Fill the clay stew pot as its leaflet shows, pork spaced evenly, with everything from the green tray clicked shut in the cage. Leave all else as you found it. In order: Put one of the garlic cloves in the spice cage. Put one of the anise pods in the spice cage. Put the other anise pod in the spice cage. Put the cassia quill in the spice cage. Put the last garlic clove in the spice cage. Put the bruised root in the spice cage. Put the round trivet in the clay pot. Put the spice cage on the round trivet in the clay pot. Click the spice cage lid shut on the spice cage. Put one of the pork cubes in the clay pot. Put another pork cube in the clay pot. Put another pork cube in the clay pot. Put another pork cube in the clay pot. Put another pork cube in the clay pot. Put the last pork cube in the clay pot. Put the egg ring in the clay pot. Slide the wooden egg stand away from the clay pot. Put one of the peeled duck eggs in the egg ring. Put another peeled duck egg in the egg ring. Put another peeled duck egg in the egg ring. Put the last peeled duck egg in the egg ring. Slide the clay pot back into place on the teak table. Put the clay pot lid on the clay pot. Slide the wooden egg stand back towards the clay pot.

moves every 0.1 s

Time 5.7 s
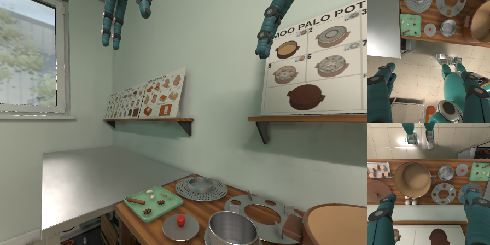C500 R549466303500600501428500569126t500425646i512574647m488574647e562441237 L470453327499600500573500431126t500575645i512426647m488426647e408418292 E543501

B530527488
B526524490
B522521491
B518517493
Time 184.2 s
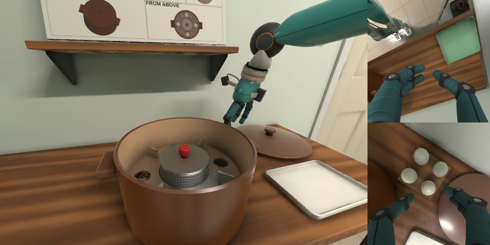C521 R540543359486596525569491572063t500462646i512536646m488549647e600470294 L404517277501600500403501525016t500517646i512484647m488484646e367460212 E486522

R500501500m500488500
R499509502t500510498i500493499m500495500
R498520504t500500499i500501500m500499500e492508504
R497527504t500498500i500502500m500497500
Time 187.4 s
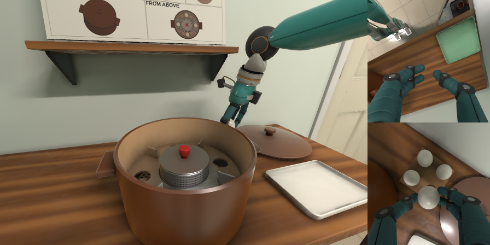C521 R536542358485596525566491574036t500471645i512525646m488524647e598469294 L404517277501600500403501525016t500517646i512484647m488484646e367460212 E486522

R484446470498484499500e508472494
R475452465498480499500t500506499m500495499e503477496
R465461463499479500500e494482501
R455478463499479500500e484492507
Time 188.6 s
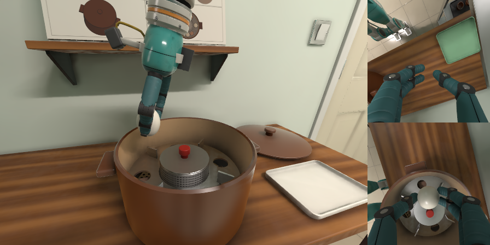C521 R483523313473596508499492600036t500471645i512525646m488524647e572462302 L404518277501600500403501525016t500517646i512484647m488484646e368460212 E486522

R489511489
R497507496500500500500
R499503499
hold
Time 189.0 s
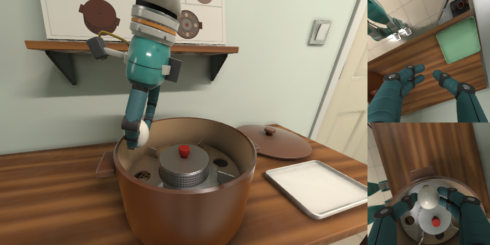C521 R479527311473596508498492600036t500471645i512525646m488524647e569463303 L404517277501600500403501525016t500517646i512484647m488484646e367460212 E486522

hold
R500515500
R499530499
R499537499
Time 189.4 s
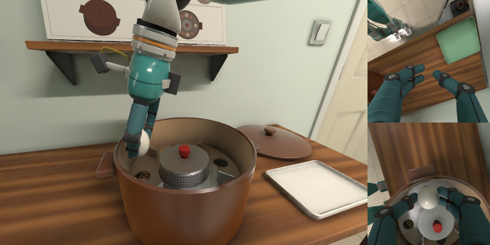C521 R479533310473596507498492600036t500471645i512525646m488524647e569467303 L404518277501600500403501525016t500517646i512484647m488484646e367460212 E486522

R500536500e498518500
R500530500e498514500
R500521500e499511500
R500511500e500506500
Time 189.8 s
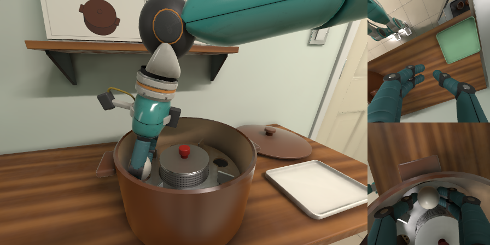C521 R479546310472596507498492600036t500471645i512525646m488524647e568474303 L404517277501600500403501525016t500517646i512484647m488484646e367460212 E486522

hold
hold
hold
Rt500504499i500497499m500496499
Rt500501500i500499500m500499500
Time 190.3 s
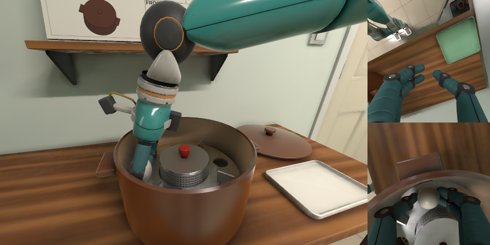C521 R479547310472596508498492600036t500471645i512525646m488524647e568474303 L404517277501600500403501525016t500517646i512484647m488484646e367460212 E486522

Rt500499500i500501500m500501500
Rt500498500i500502500m500502500
Rt500497500i500504500m500504500
Rt500496500i500505500m500504500
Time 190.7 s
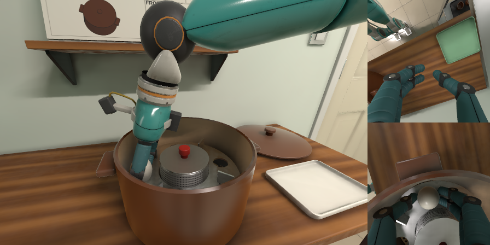C521 R479547310472596508498492600041t500469646i512527646m488526647e568474303 L404517277501600500403501525016t500517646i512484647m488484646e367460212 E486522

Rt500495500i500507500m500508500
Rt500497500
hold
hold
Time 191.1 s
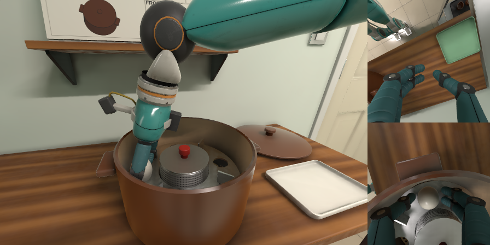C521 R479547310472596508498492600051t500465646i512533646m488533647e568474303 L404517277501600500403501525016t500517646i512484647m488484646e367460212 E486522

R500498500
R500486500
R500474500t500497500i500503501m500503500
R500470500
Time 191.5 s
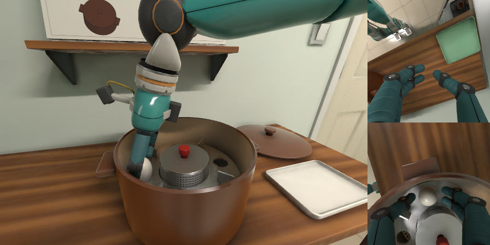C521 R479541310472596508498492600053t500464646i512534646m488534647e568471303 L404517277501600500403501525016t500517646i512484647m488484646e367460212 E486522

R502474500t500498500i500502500
R508479503499503500500
R516483505498507499500
R527483509497512499500
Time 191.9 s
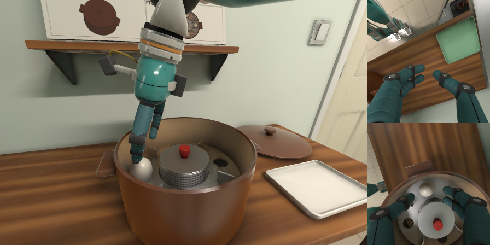C521 R483531311473596508503493600057t500463646i512536647m488536647e572466303 L404517277501600500403501525016t500517646i512484647m488484646e368460212 E486522

R535483512497515499500e529484494
R539485514496518498500
R540488515496521497500
R540492517496523497500
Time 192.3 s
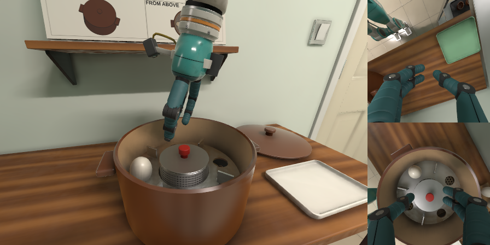C521 R499525317478597509529498596057t500463646i512536647m488536647e585460300 L404517277501600500403501525016t500517646i512484647m488484646e367460212 E486522

R540495518496525498500
R539497521496527498500
R537499523496527497500
R531501528497527497500e509495495
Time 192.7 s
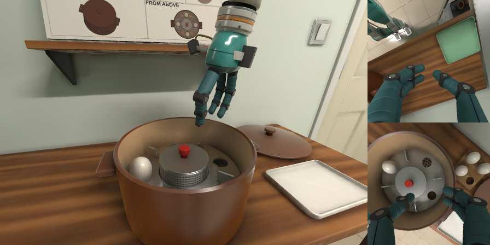C521 R516523326484598511564502577057t500463646i512536647m488536647e595458295 L404517277501600500403501525016t500517646i512484647m488484646e367460212 E486522

R525503533498527497500
R516504539499527498500
R507509541499525498500
R501513540499521498500
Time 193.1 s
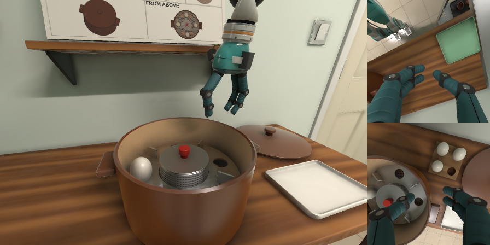C521 R524526341492599512589501546057t500463646i512536647m488536647e592459297 L404517277500600500403501525016t500517646i512484647m488484646e367460212 E486522

R498519536500515499500
R498528530501508499500
R498534523
R498532514e486515504
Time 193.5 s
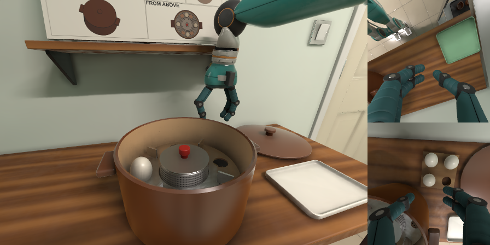C521 R523537355495599512594500533057t500463646i512536647m488536647e583467301 L404517277500600500403501525016t500517646i512484647m488484646e367460212 E486522

R498526508501500500500
R498514503
hold
hold
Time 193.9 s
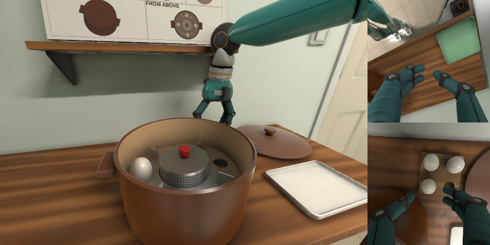C521 R523544357496599513594500533057t500463646i512536647m488536647e580470301 L404518277501600500403501525016t500517646i512484647m488484646e368461212 E486522

hold
hold
R499511502
R499522504
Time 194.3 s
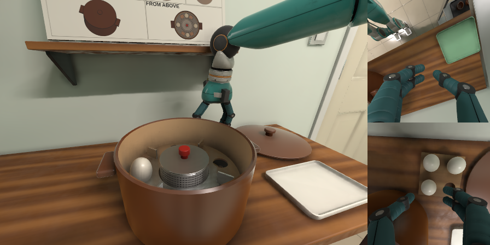C521 R523547357495599513594500533057t500463646i512536647m488536647e580471301 L404518277501600500403501525016t500517646i512484647m488484646e368460212 E486522

R499528504
R499526504
R499522502
R500516501
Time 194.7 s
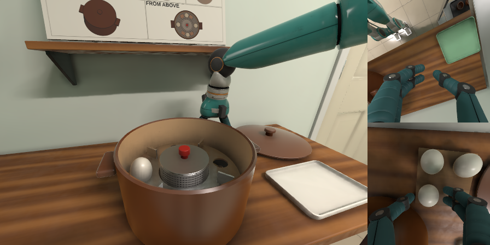C521 R522557359496599513594500533057t500463646i512536647m488536647e577478301 L404518277501600500403501525016t500517646i512484647m488484646e368460212 E486522

R499508501
hold
hold
Rt500504500i500496500m500496500
Rt500505500i500495500m500495500
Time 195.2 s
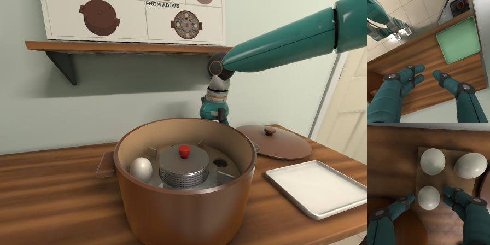C521 R522559359496599513594500533056t500463646i512535647m488536647e576479301 L404518277501600500403501525016t500517646i512484647m488484646e368460212 E486522

Rt500505500i500495500m500495500
Rt500505500i500495500m500495500
Rt500505500i500495500m500495500
Rt500505500i500495500m500495500
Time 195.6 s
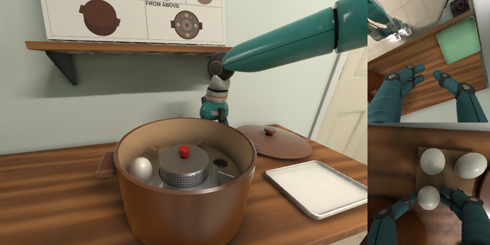C521 R522559359496599513594500533044t500470646i512529647m488531647e576479301 L404518277501600500403501525016t500517646i512484647m488484646e367461212 E486522

Rt500505500i500495500m500495500
Rt500502500i500495500m500494500
Rt500500499i500499500
Rm500495500
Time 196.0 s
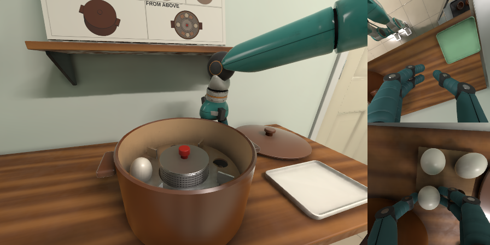C521 R522559359496599513594500533037t500472646i512526647m488526647e576479301 L404518277501600500403501525016t500517646i512484647m488484646e368461212 E486522

Rm500494500
hold
Rt500502500i500498499m500498499
Rt500506499i500495499m500496499
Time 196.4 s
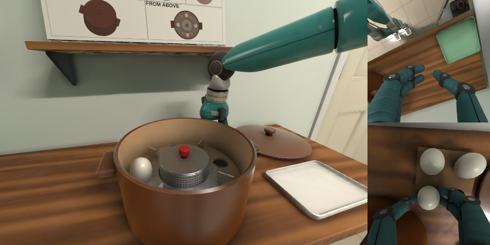C521 R522558359496599513594500533037t500471645i512526647m488524647e576479301 L404518277501600500403501525016t500517646i512484647m488484646e367461212 E486522

hold
Rm500496499
Rt500505499m500495499
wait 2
R501489499
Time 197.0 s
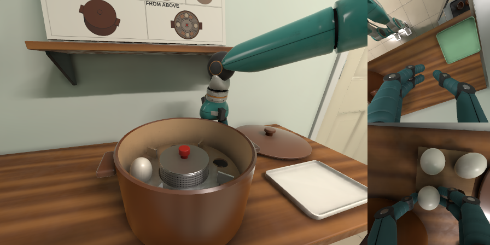C521 R522559359496599513594500533036t500472645i512525647m488524647e576479301 L404518277501600500403501525016t500517646i512484647m488484646e367460212 E486522

R501476497
R502464496500497500500e510477500
R502460494499492499500e509475499
R502459493498479497500e507477499
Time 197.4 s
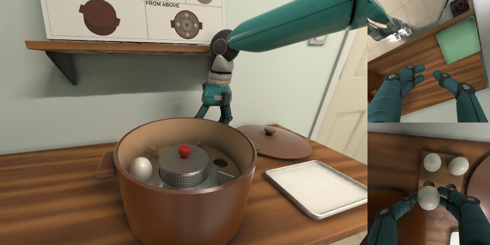C521 R523547357495599513593500536035t500472645i512525647m488524647e580471301 L404518277501600500403501525016t500517646i512484647m488484646e367460212 E486522

R501459492498465496500e505479499
R500462490498458495500e504482498
R500464489498456496500e502483498
R499467487497456496500e501485498
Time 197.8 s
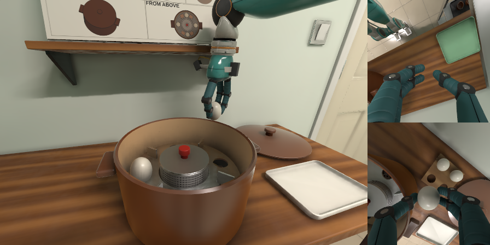C521 R523528352496600508556496582035t500472645i512525647m488524647e582463300 L404517277501600500403501525016t500517646i512484647m488484646e368460212 E486522

R500469485497456496500e501486499
R497471482497456498500e503487498
R497474478496456498500
R496481473496455499500
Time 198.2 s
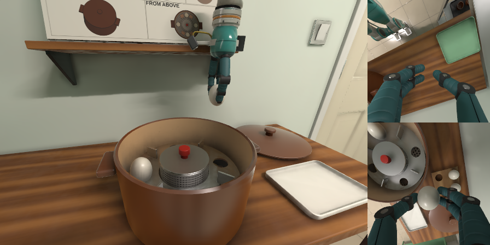C521 R522516344497600501494499600035t500472645i512525647m488524647e583457299 L404517277501600500403501525016t500517646i512484647m488484646e368460212 E486522

R494487469496455500500
R493496465497456500500
R491503462496456501500e505500499
R490508460496457502500
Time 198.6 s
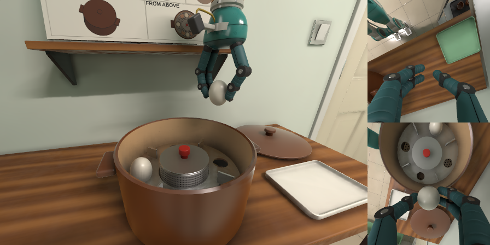C521 R519513329499600495434503575035t500472645i512525647m488524647e586456298 L404518277501600500403501525016t500517646i512484647m488484646e367460212 E486522

R489509459496459502500
R489509459496463502500
R488510459496466503500
R485510461497470503500
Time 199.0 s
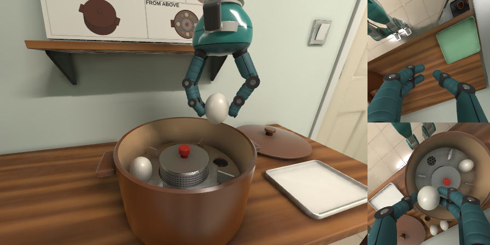C521 R514517312500599489404503527035t500472645i512525647m488524647e586459299 L404517277501600500403501525016t500517646i512484647m488484646e367460212 E486522

R483511463497474503500
R484513466497479502500e487506504
R486515471498485501500
R491515481499492501500
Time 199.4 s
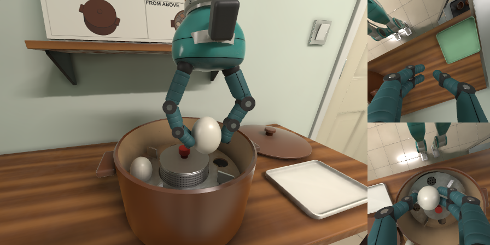C521 R507523297501599486400500495035t500472645i512525647m488524647e581463301 L404517277501600500403501525016t500517646i512484647m488484646e367460212 E486522

R496514491
R499508498
hold
hold
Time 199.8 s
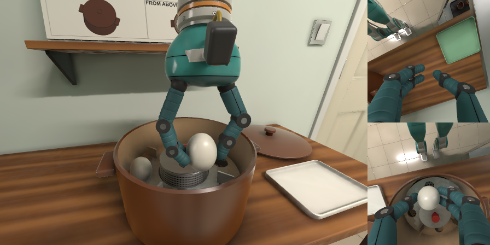C521 R506527295501599486400500492035t500472645i512525647m488524647e580465301 L404517277501600500403501525016t500517646i512484647m488484646e367460212 E486522

R499515500
R499530499
R499538499
R499536500
